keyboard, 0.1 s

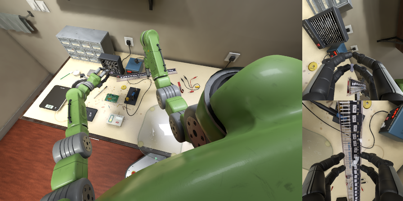R -7 625 563, 0 100 0, -17 0 99, 37, tips 19 -27 146, 18 26 146, -18 27 146, -18 -27 146. L -294 598 560, 40 20 90, 34 -94 6, 0, tips 18 5 146, 18 -8 146, -18 -12 147, -18 9 147. Head -32 60. Camera 845, 0 87 49, 100 0 0

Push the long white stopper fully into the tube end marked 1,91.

R> x15 L> d1 f3 s2 l1
